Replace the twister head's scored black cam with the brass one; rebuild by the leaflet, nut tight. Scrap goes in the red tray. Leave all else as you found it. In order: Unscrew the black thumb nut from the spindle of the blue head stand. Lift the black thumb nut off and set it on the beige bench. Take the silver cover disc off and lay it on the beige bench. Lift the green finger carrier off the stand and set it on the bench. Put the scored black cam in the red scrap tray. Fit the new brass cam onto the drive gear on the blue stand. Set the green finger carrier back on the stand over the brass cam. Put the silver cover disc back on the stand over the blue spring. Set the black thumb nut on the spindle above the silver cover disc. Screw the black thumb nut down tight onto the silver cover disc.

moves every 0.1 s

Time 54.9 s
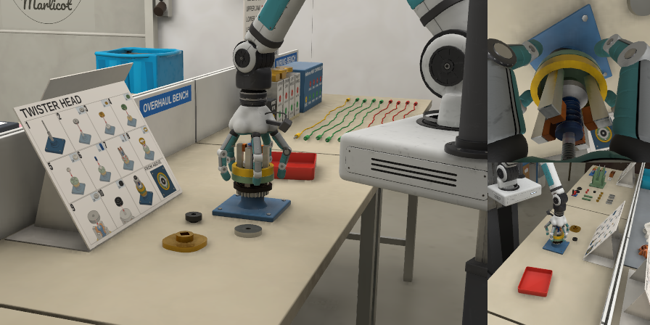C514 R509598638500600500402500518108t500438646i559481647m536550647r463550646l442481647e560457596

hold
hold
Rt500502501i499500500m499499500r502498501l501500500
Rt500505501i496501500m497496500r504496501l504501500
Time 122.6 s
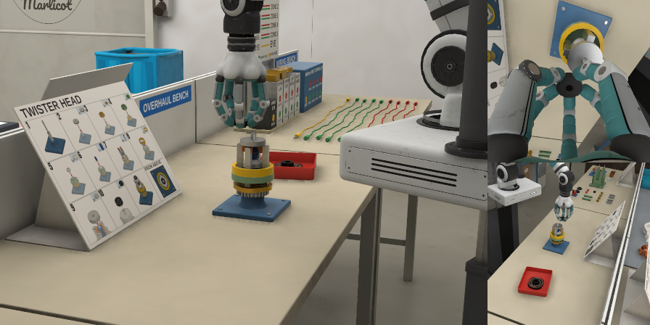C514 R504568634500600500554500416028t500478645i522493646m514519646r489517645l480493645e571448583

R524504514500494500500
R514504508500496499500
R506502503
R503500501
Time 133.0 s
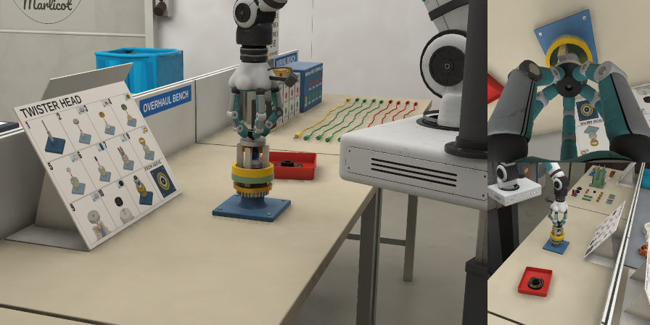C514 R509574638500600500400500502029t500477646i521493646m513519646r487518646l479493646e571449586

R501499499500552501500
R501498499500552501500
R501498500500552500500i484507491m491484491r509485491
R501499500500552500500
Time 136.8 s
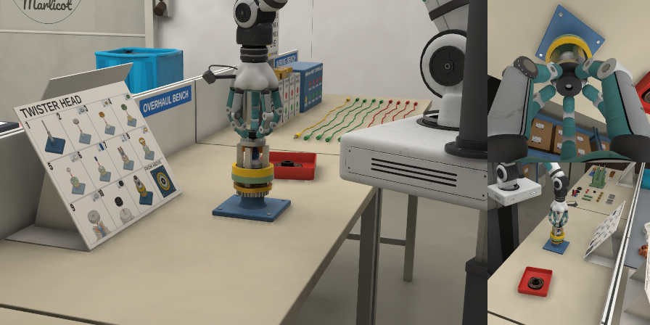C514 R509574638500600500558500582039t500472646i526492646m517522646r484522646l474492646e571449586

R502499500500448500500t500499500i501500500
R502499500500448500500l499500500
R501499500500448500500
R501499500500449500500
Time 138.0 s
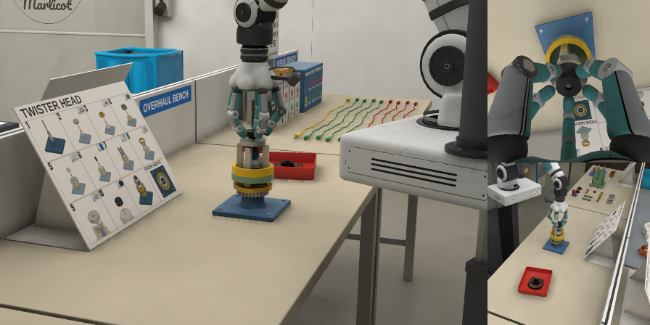C514 R509574638500600500402500482040t500471646i527492646m517522646r484523646l473492646e571449586

R502499500500448500500
R501499500501448500500
R501500500501448500500
R502500499500449500500
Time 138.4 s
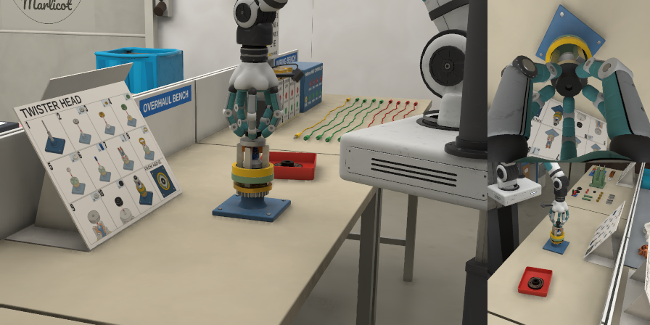C514 R509574638500600500443500418040t500471646i527492646m517522646r484523646l473492646e571449586

R502499500500449500500
R501499500500448500500
R501499500500448500500
R501499500500449500500
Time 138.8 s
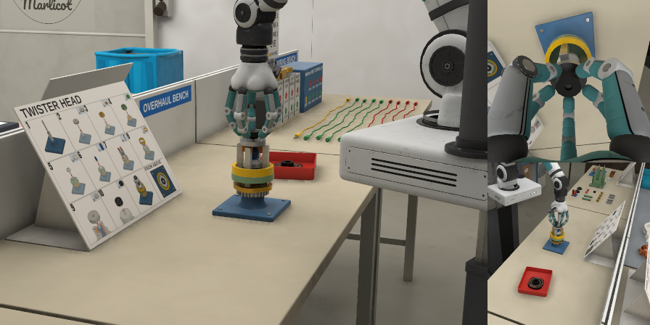C514 R509574638500600500518500402040t500471646i527492646m517522646r484523646l473492646e571449586

R502499500500449500500
R502499500500462500500
R502499500500483501500
R501499500500496501500
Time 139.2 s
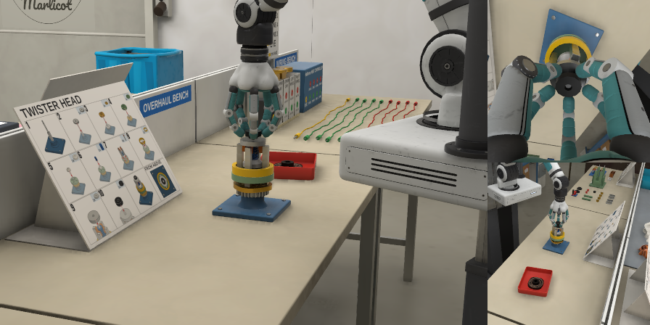C514 R509574638500600500559500419040t500471646i527492646m517522646r484523646l473492646e571449586

hold
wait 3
R501500500
hold
hold
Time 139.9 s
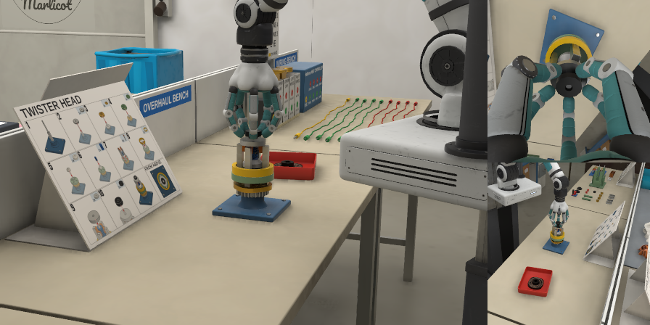C514 R509575638500600500559500419040t500471646i527492646m517522646r484523646l473492646e571449586

hold
Rt500503500i497501500m498498500r501498500l503501500
Rt500504500i496501500m497497500r502497500l504501500
R502500500500501500500i496501500l504501500
R502500500500505500500t500504500i496501500m498497500r502497500l505501500
R501499500500522500500t500504500i496501500m498496500r502497500l502500500
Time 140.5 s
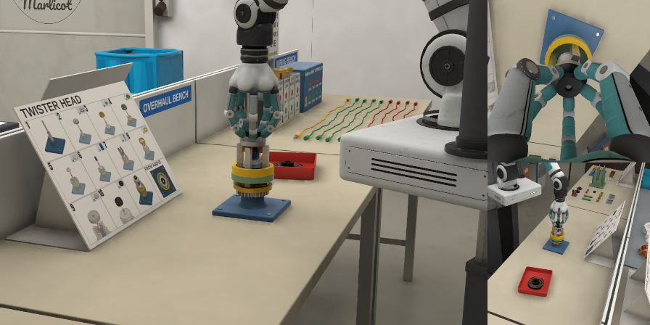C514 R509575638500600500556500417033t500476646i523493646m514520646r485520646l476493647e571449586

R501499500500541500500t500502500i496501500m500501500r502497500l500499500
R501499500500550500500t500501500i499500500m499499500r500501500l502500499
R501500500500552500500t500505498i493502496m494494496r504495497l509503496
R501500499500552500500t500510495i487505493m490488493r508489493l515505493
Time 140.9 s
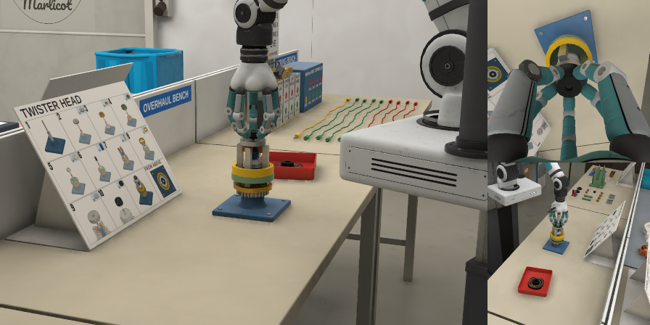C514 R509575638500600500490500400032t500477647i522493647m515519647r487520646l478493646e571449586

R501499499500552500500t500513493i482507489m487484489r510484490l518506490
R501499500500552500500i483506490m488485490r509486491l517506491
R501499500500552501500
R501498500500552501500l516507491
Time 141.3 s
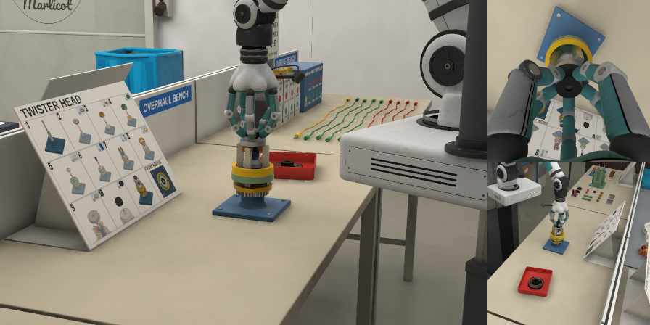C514 R509575638500600500422500437029t500478646i521493646m515518646r487518645l479492646e571449586

R501498500500552500500
R501498500500551500500
R501498500500551501500
R501498500500552501500
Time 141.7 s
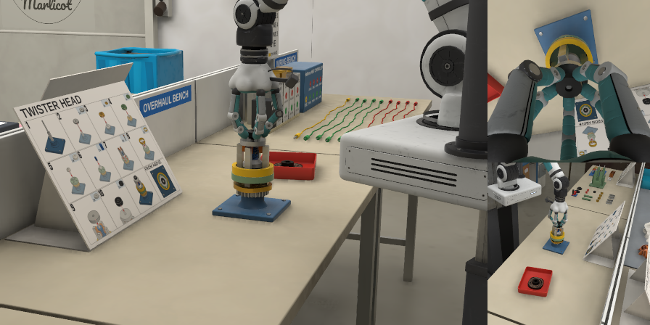C514 R509575638500600501400500500029t500478646i521493646m515518646r487518645l479492646e571449586

R501498500499552500500
R501498500499552500500
R501498500500552501500
R501498500500552501500
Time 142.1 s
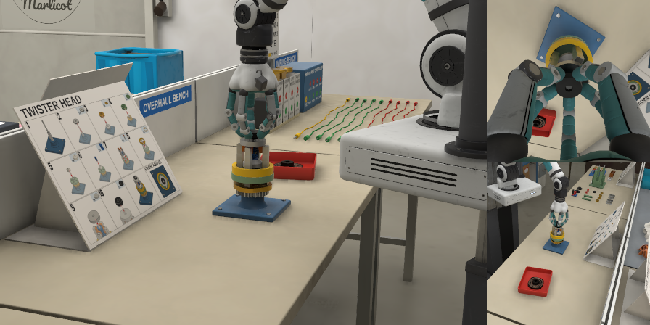C514 R509575638500600500430500571029t500478646i521493646m515518646r487518645l479492646e571449586

R501498500500552500500
R501498500500552500500
R501498500500552500500
R501498500500552501500
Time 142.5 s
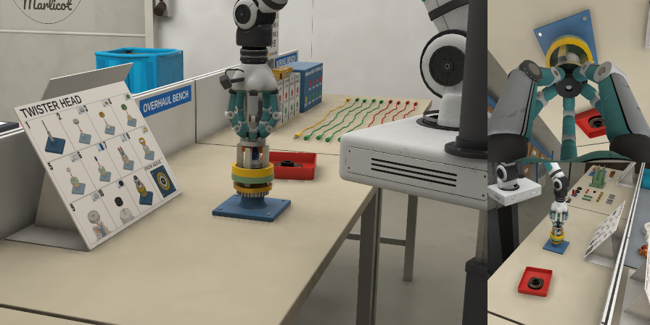C514 R509575638500600500511500599029t500478646i521493646m515518646r487518645l479493646e571449586

R501498500500551501500
R502498500500551500500
R502498500500552500500
R501498500500552500500
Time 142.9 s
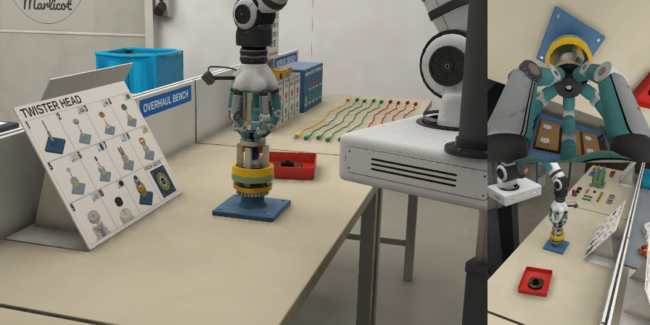C514 R509575638500600500571500570029t500478646i521493646m515518646r487518645l479493646e571449586

R502498500500552501500
R502498500500552501500i483505491m487486490l516508491
R502498500500552500500
R502497500500551500500
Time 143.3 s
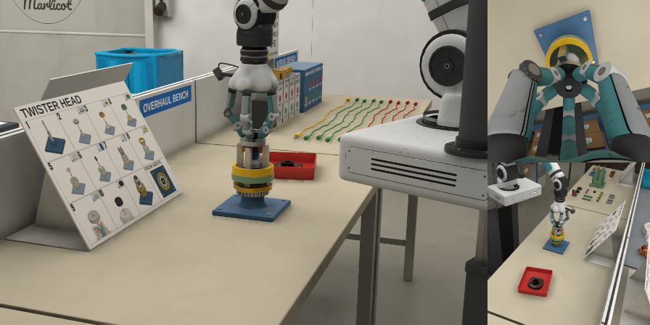C514 R509575638500600500600500499029t500478646i521493646m514518646r487518645l479493646e571449586

R502497500500538500500
R502498500500517500500
R502497499500504500500
Rt500508496i489504495m490491494r506490495l511506495
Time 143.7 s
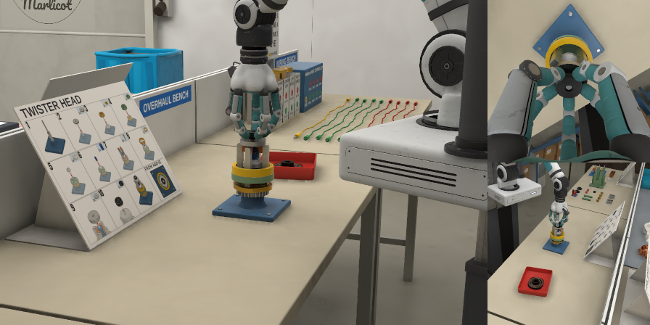C514 R509575638500600500590500456029t500478646i521493646m514518646r487518645l479493646e571449586

Ri488504494m490490494
Rt500504498i494502497m495495497r503495497l506503497
R501498500t500501500i499500500m500499500r501500500l501500500
R501498500500499500500t500500499i500500499m501500500r500501500l500500499
R502499500t500499500i500500499l499500500
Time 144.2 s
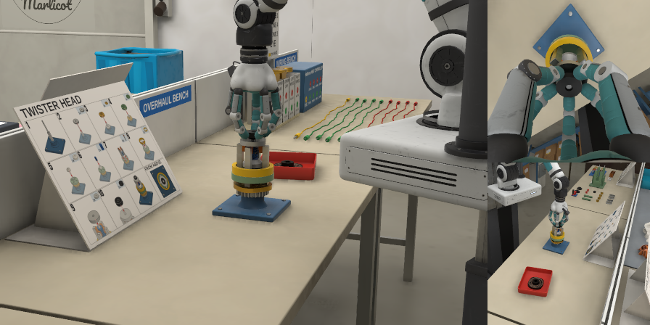C514 R509575638500600500590500456033t500476646i523493647m516520647r486520646l477492647e571449586

R502500500500486500500i500500499m500500499r499500499l499500499
R501499500500465500500t500499499i501500499m500501499r499501499l499500499
R501499500500452500500t500497500i503499500m501503500r498503500l497500500
R502499500500448500500m501502500r499503500l498500500
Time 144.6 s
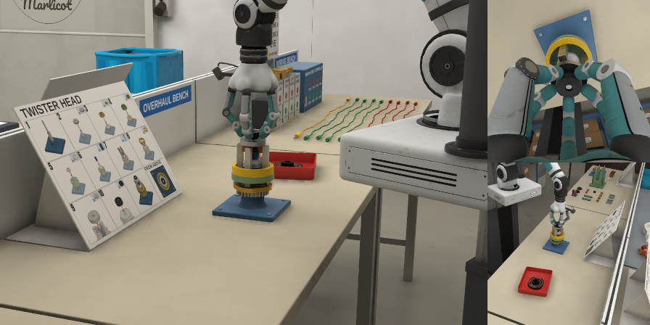C514 R509575638500600500600500509037t500474646i525492646m516521646r484521646l475491646e571449586

R502500500500448500500
R501500500500448500500i501499500m501501500l499500500
R501499500500448500500t500499500i501499500l499500500
R502499500500448500500m500501500r499500500l499500500
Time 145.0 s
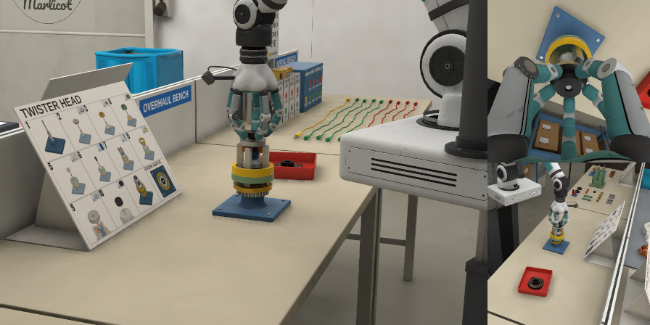C514 R509575638500600500563500577039t500473646i526491646m517522646r484523646l474491646e571449586

R502499500500449500500m500501500r499500500
R501499500500449500500r499500501l499500500
R501499500500448500500
R501499500500448500500t500499500
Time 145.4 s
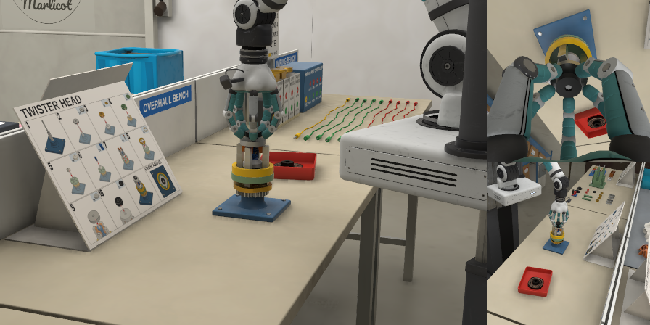C514 R509575638500600500490500600040t500472646i527491646m517523646r483523647l473491646e571449586

R502499500500449500500
R502499500500449500500
R501499500500448500500
R501499500500448500500
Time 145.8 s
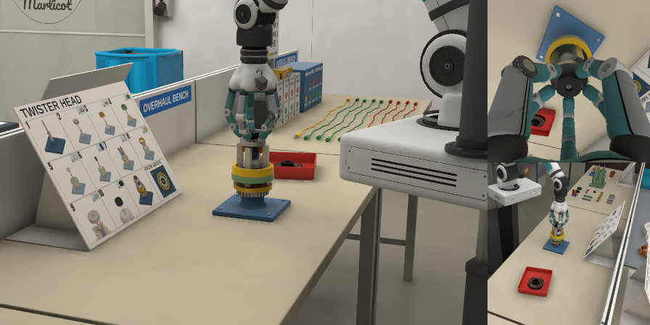C514 R509575638500600500429500571041t500471646i527491646m517523646r483523647l473491646e571449586

R501499500500448500500
R502499500500448500500
R502499500500449500500
R501499500500449500500
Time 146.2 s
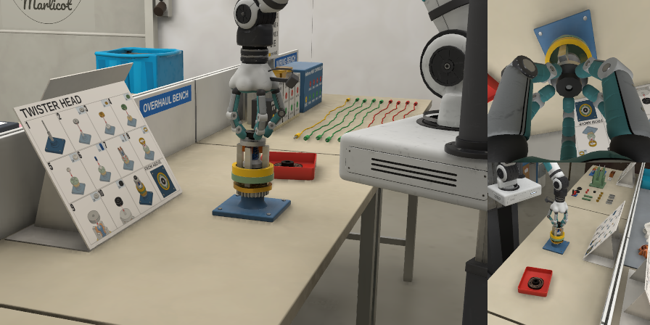C514 R509575638500600500400500490041t500471646i527491646m517523646r483523647l473491646e571449586

R501499500500448500500
R501499499500448500500
R502499499501448500500
R502499500501448500500
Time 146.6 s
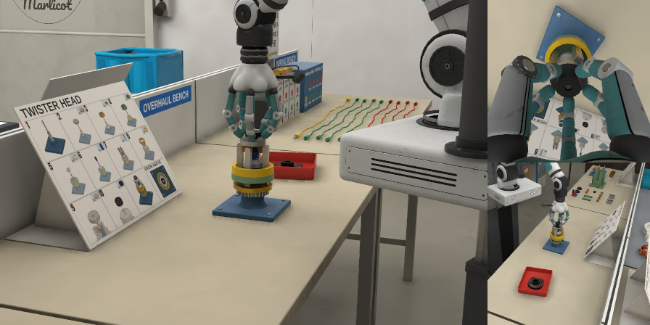C514 R509575637500600500437500422041t500471646i527491646m517523646r483523647l473491646e571449586

R501499500500449500500
R501499500500449500500
R501500500500448500500
R502499500500448500500
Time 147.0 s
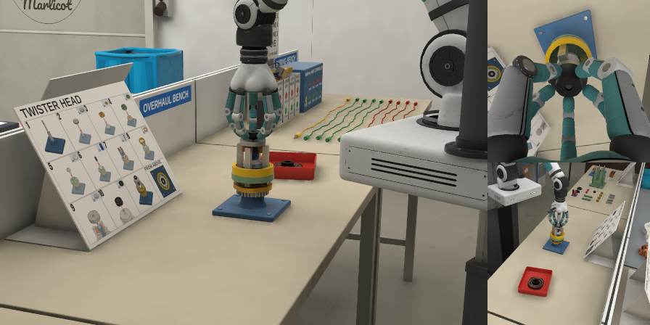C514 R509575638500600500511500401041t500471646i527491646m517523646r483523647l473491646e571449586

R502499500500448500500
R501499500500455500500
R501499500500475500500
hold
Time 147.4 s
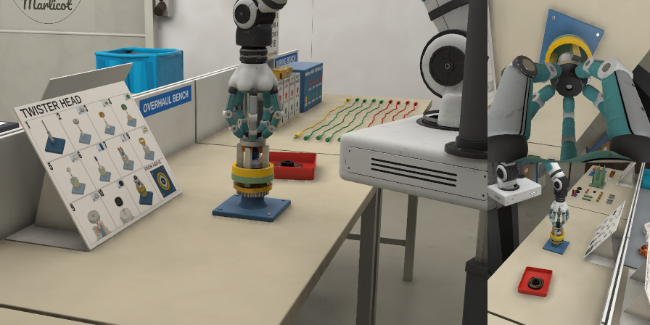C514 R509575638500600500558500419041t500471646i527491646m517523646r483523647l473491646e571449586

R502499500500499501500
hold
hold
Rt500502500i499501500m499499500r502498500l502501500
R501500500500501500500t500504500i496501500m497497500r503496500l504501500
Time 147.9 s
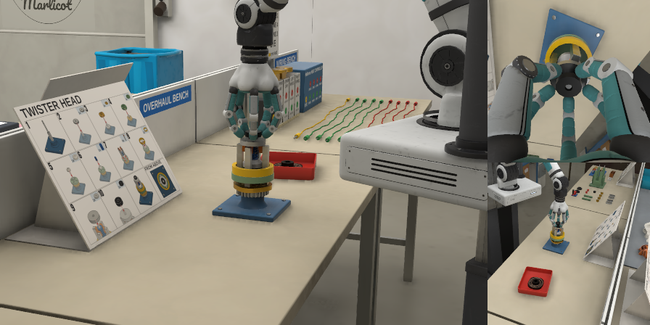C514 R509575638499600500559500419040t500472646i526491646m517523646r483522647l473491646e571449586

Rr503496500
R501499500500504500500t500504500i496501500m497496500r503496500l504501500
R501499500500522500500t500504500i501500500m497496500r503496500l504501500
R501499500500542500500t500504500i501500500m497496500r500499499l504502500
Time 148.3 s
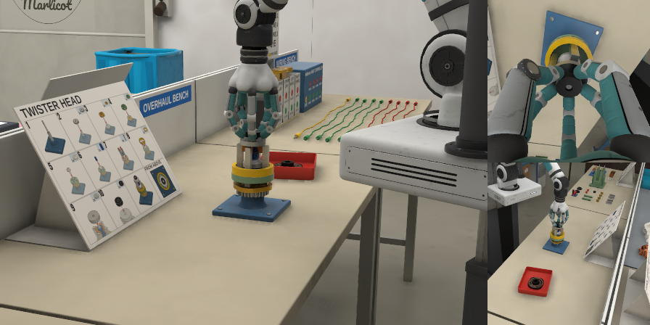C514 R509575638500600500546500411032t500476646i524492647m514519647r486519647l477493647e571449586

R501499500500550500500t500501500i497502499m498498499r502496498l503501499
R502500500500551500500t500506497i489504496m493492495r506491495l509502495
R502500500500552500500t500510494i483506492m489487490r510486491l516504491
R502499500500552500500t500512493i483506491m488485489r512484490l518505490
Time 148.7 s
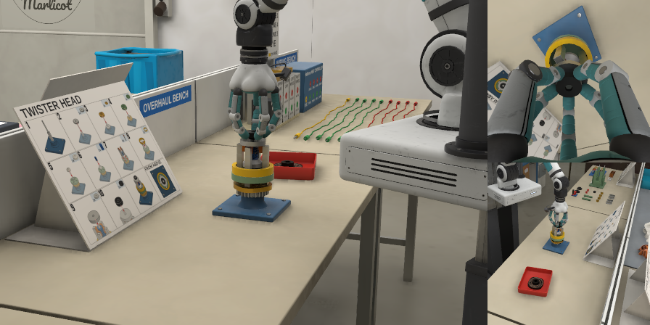C514 R509575638500600500471500404029t500477646i522493646m514518646r487518646l478494646e571449586

R501499500500552500500m488486490
R501499500500552500500i484505492r511486491l517504491
R502498500500552501500m488487491
R502498500500552501500
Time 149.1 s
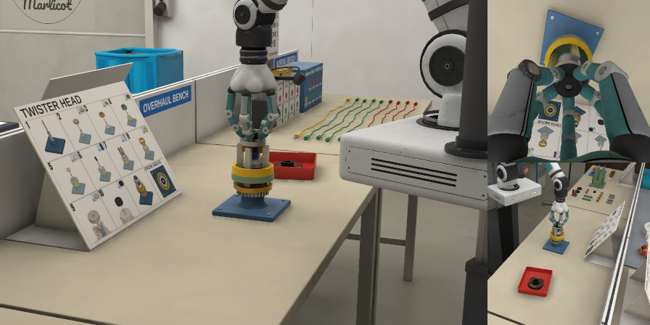C514 R509575638500600500412500453028t500478646i522493646m514517646r487517646l478494646e571449586

R502498500500552500500
R502498500499552500500
R502498500500552501500
R501498500500552500500
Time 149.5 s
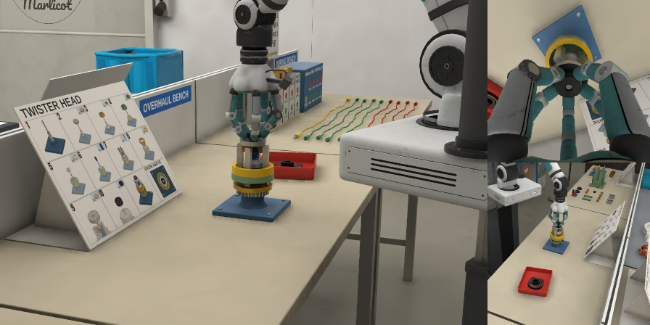C514 R509575638500600500405500530028t500478646i522493646m514517646r487517646l478494646e571449586

R501498500500551500500
R501498500500551501500i484504492m487488491r512487491l518503491
R501498499500552501500
R501498500499552500500
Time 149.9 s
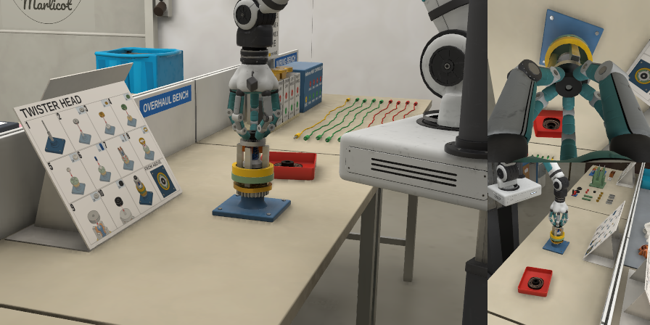C514 R509575638500600500453499588028t500478646i522493646m513518646r487517646l478494646e571449586

R501498500499552500500
R501498499500552500500
R501498499500552500500
R501498500500552501500
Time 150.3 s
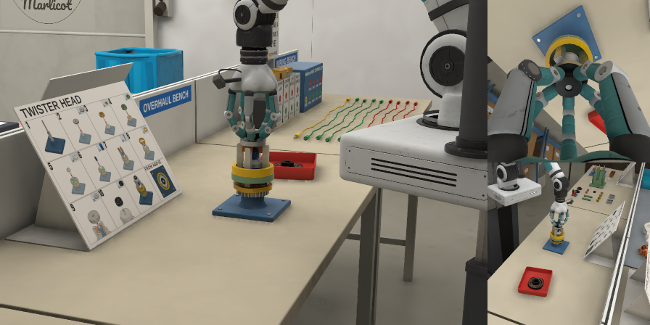C514 R509575638500600500520500598028t500478646i522493646m513518646r487517646l478493646e570449587

R501498500500552501500
R501498500500552500500
R501498500500551500500
R501498500500551500500
